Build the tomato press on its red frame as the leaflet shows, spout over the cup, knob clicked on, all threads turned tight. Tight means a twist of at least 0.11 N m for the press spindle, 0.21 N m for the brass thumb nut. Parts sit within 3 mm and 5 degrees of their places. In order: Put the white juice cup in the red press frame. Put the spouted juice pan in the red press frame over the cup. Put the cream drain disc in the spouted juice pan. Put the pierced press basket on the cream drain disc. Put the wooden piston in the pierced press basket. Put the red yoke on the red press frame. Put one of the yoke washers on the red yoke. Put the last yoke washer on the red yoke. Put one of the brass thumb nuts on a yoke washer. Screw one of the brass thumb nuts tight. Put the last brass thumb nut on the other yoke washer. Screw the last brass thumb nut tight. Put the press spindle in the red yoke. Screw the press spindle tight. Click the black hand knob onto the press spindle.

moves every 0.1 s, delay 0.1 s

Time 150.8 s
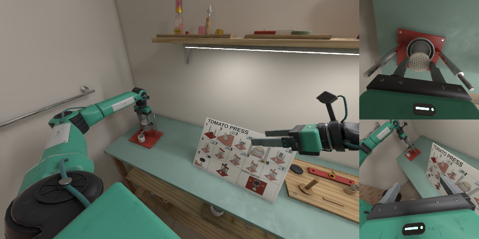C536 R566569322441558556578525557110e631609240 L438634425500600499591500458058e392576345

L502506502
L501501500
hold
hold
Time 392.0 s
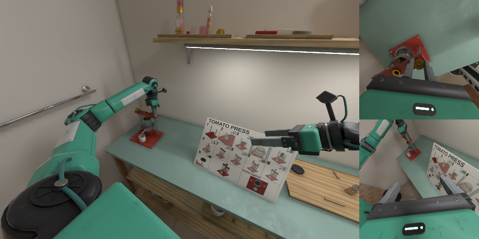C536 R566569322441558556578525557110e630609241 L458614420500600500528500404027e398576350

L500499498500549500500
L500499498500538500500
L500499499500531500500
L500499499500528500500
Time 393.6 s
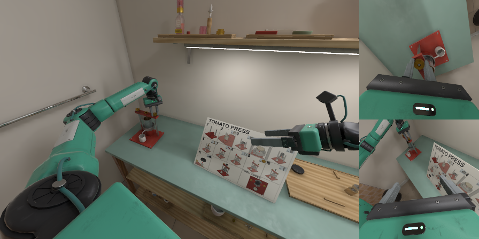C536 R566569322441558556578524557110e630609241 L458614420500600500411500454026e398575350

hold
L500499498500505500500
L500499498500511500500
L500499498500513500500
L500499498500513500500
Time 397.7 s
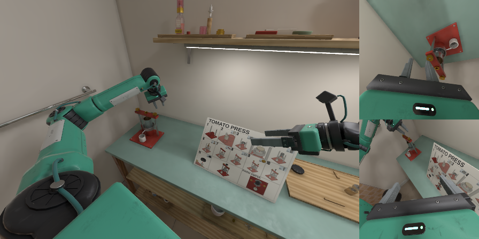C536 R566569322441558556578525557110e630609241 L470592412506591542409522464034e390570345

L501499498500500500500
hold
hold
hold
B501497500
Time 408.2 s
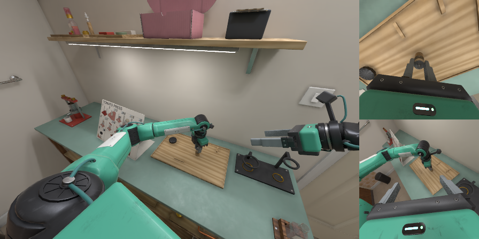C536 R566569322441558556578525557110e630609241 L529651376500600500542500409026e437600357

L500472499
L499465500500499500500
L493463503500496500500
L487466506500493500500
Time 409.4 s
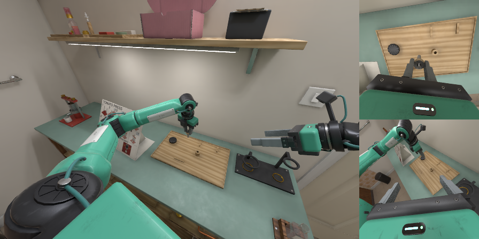C536 R566569322441558556578525557110e630609241 L511621388508598516577504436026e417588356

L477483514508484494500
L477483514508485494500
L476482515508484494500
L474481515507483494500
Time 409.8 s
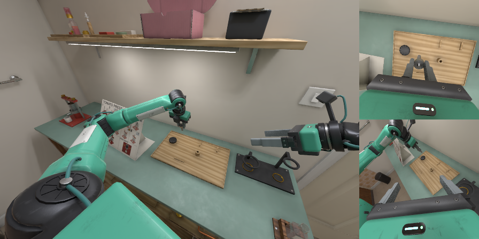C536 R566569322441558556578525557110e630609241 L501614394511595530590503456026e406584353

L473481515505483494500
L472481515503483494500
L471482515501482495500
L471482515500482495500
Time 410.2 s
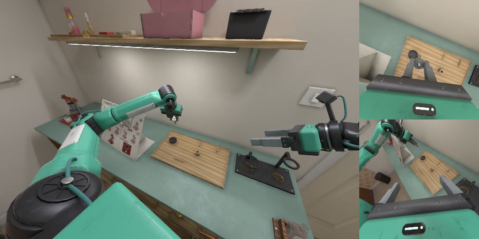C536 R566569322441558556578525557110e630609241 L489607401511592539598497481026e398580349

L471482515500482495500
L470481515500482495500
L469482516500482495500
L470483516500482495500
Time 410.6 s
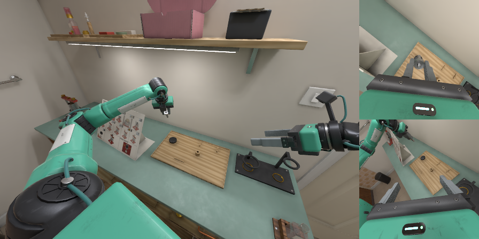C536 R566569322441558556578525557110e630609241 L477600408507591540599489507026e392577346

L470484516500482495500
L470485516500482495500
L470487517501482494500
L471488517501483495500
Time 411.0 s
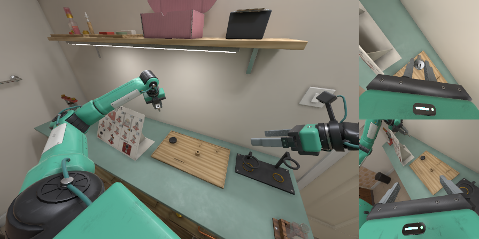C536 R566569322441558556578524557110e630609241 L464594416503591541593482533026e388574343

L476491514501486496500
L484495509501490497500
L491497505501494498500
L495497502501497499500
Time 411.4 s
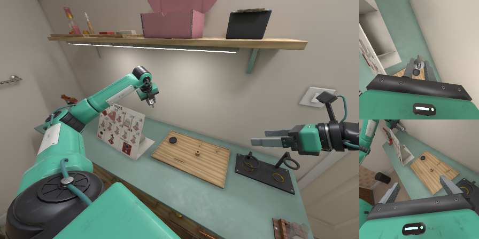C536 R566569322441558556578524557110e631609240 L455591422501590543584476549026e387573342

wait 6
L501498498
hold
hold
hold
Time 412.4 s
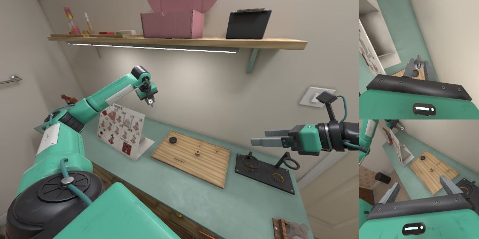C536 R566569322441558556578525557110e631609241 L454591423501590543583475550026e387573342

B500501500
B499505500
B497511500
B495517500
B493523500
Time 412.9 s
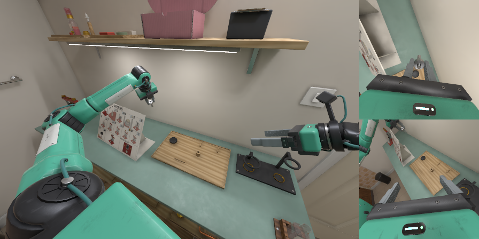C536 R566569322441558556578525557110e629609241 L454591423500590543583475550026e384573342

B491529500
B490534500
B488539500
B487544500
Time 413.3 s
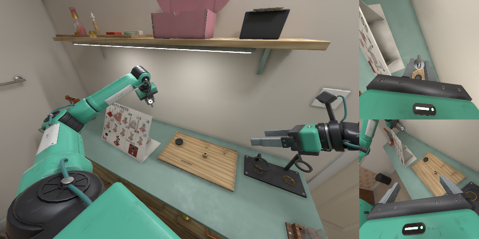C536 R566569322441558556578524557110e628609241 L454591423501590543583475550026e384573342

B486549499
B485554499
B483558500
B482561500
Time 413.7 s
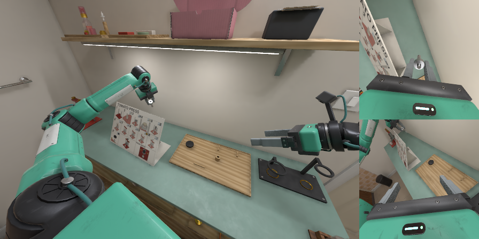C536 R566569322441558556578525557110e627609242 L454591423501590543583475550026e383573343

B481563500
B480566500
B479569500
B479571500
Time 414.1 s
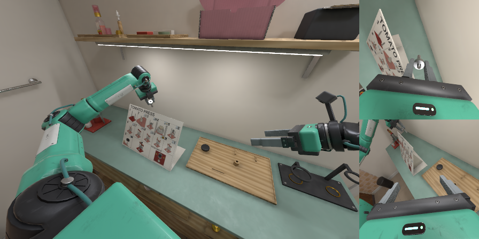C536 R566569322441558556578525557110e626609242 L454591423501590543583475550026e382573343

B479572500
B479573499
B479573499
B479572500
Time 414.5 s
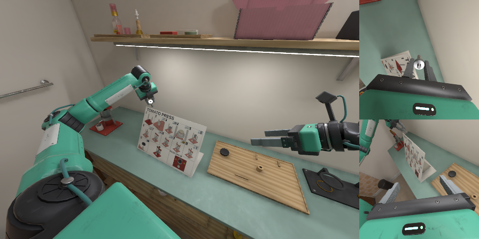C536 R566569322441558556578524557110e627609242 L454591423501590543583475550026e383573343

B478572500
B479571500
B480569500
B480567500
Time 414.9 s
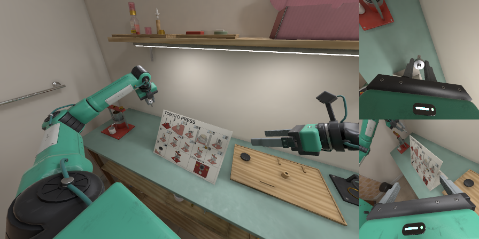C536 R566569322441558556578524557110e627609242 L454591423501590543583475550026e383573343

B481564499
B482561500
B483557500
B484554500
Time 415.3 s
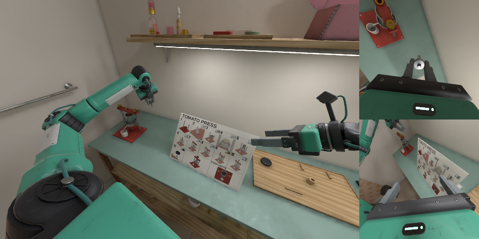C536 R566569322441558556578524557110e628609241 L454591422501590543583475550026e384573343

B486550500
B487545500
B488539500
B490534500
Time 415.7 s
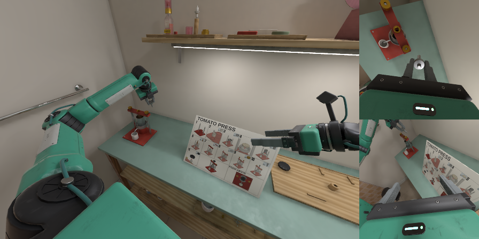C536 R566569322441558556578524557110e629609240 L455591422501590543583475550026e385573342

B491529500
B493524499
B495518499
B497512500
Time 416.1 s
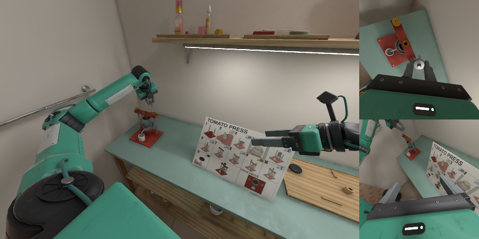C536 R567569322441558556578524557110e631609240 L455591422501590543583475550026e387573342

B498506501
hold
hold
hold
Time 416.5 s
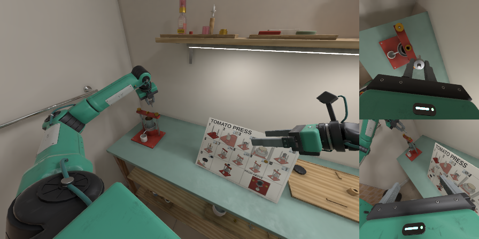C536 R566569322441558556578525557110e631609240 L455591422501590543583475550026e387573342

hold
L496499501498499499500
L492499503496497499500
L487500505492495499500
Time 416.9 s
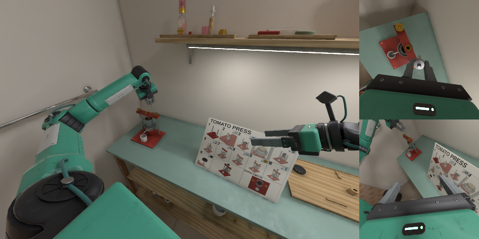C536 R566569322441558556578524557110e631609241 L453591423501591541582476552026e387573342

L483502507489494499500
L483504507486494499500
L485506506484495499500
L489507504483497499500
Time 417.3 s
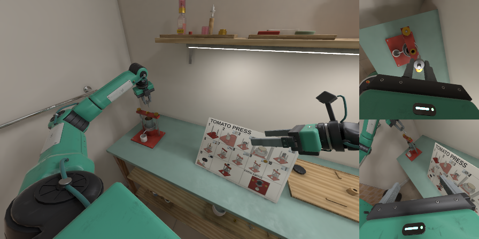C536 R566569322441558556578524557110e631609241 L446593427500597525577485562026e392574346

L492508502483499500500
L496509500487500500500
L499509500492500500500e512498508
L500507499496500501500e507497505
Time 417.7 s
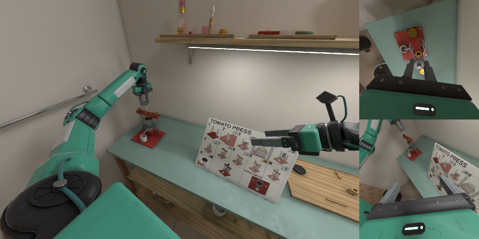C536 R566569322441558556578525557110e630609240 L443597428500600503576498565026e399574350

L500503499498500500500e504497503
L500501499e503499502
Le503500502
hold
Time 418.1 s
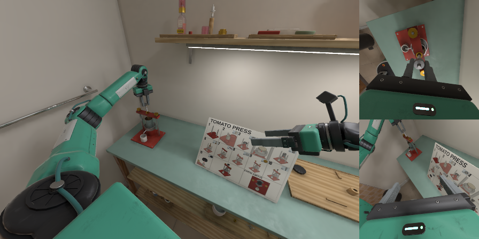C536 R566569322441558556578524557110e631609240 L443599428500600500576500565026e400573351

hold
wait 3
L500499498
L501500498
L501501498
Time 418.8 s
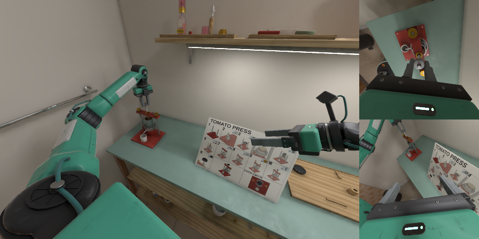C536 R566569322441558556578525557110e631609240 L443600428500600500576500565026e399573351

L501502498
L500503498
L500503498
L500503498
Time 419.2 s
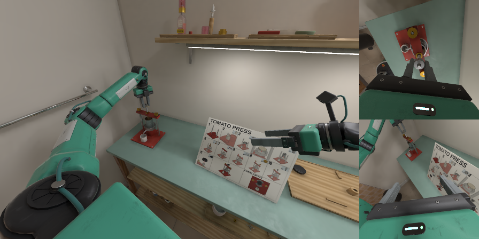C536 R566569322441558556578525557110e631609240 L444602428500600500576500565026e399574350

L501503499
L501503499
L500503498
L500503498
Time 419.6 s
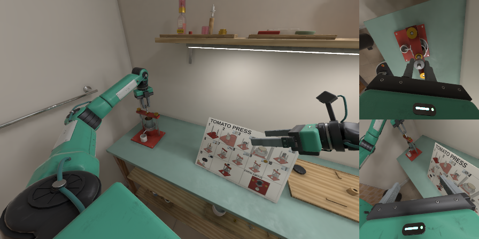C536 R566569322441558556578525557110e630609240 L444604428500600500576500565026e399575350

L500503498
L501502498
hold
L500498498
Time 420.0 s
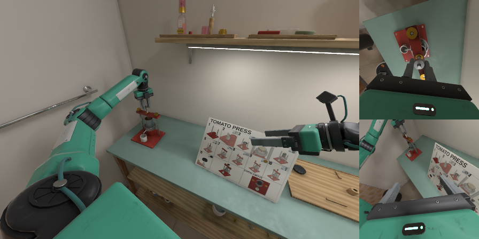C536 R566569322441558556578525557110e631609240 L444605428500600500576500565026e398575350

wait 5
L500498499500522501500
L500498499500544501500
L500498498500554500500
L500498498500555500500
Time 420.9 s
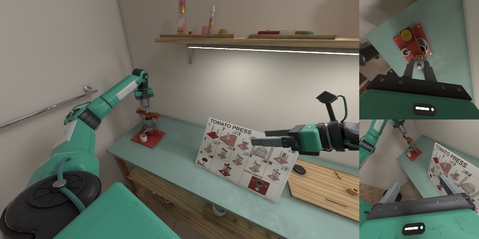C536 R566569322441558556578524557110e631609240 L444605428500600500596500530026e398574350

L500498498500555501500
L500499498500554500500
L500498498500555500500
L500498498500555500500
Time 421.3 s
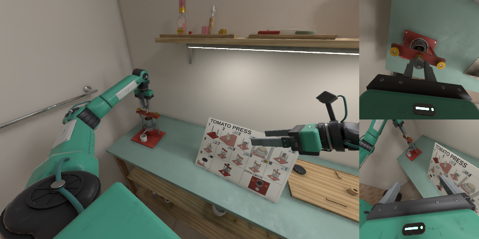C536 R566569322441558556578524557110e631609240 L444605428500600500588500452026e398573350

L500499498500555500500
L500499499500555500500
L499499499500555500500
L499499499500554500500
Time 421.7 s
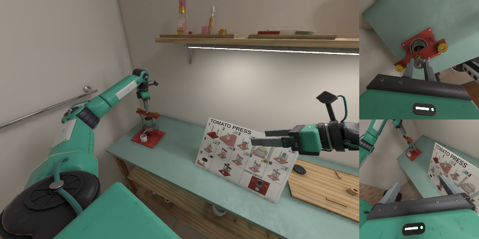C536 R566569322441558556578524557110e630609241 L444605428500600500526500403026e398572350

L499499499500554500500
L499499499500555500500
L500499499500555500500
L500499499500555500500
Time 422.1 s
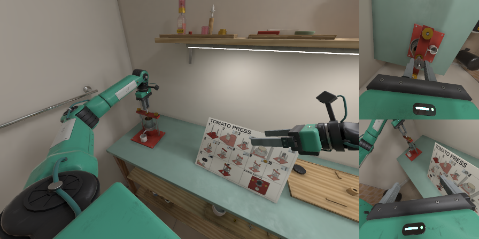C536 R566569322441558556578525557110e630609241 L444605428500600500449500414026e397572350

L500499499500555500500
L500499499500551500510
L500499499500532500507
L500499499500512500500
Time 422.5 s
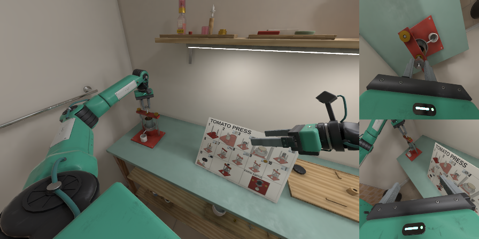C536 R566569322441558556578524557110e630609241 L444605428500600500404500471026e397571350

L500499499500502500500
hold
hold
L500498499500496500500
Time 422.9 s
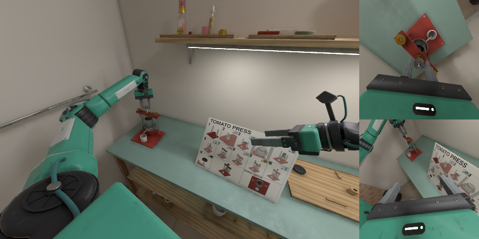C536 R566569322441558556578524557110e630609241 L443605428500600500403500476033e397571350

L500498498500477500500
L501498498500456500500
L501499498500445500500
L500499499501442500500
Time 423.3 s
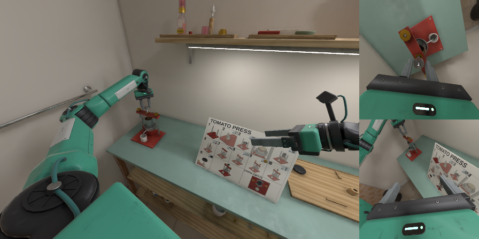C536 R566569322441558556578524557110e631609241 L444605428500600500422499438033e397571350

L500498499501442500500
L500498498500443500500
L500499498500443500500
L500499499500443500500
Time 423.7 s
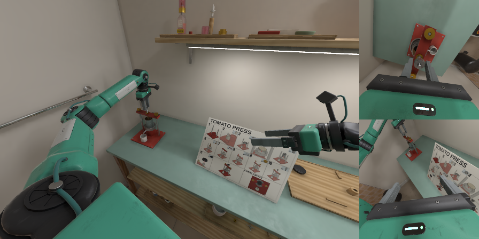C536 R566569322441558556578524557110e631609240 L444605428500600500494500400033e398572350

L500498499500443500500
L501498498500442500500
L501498498501442500500
L500499498501443500500
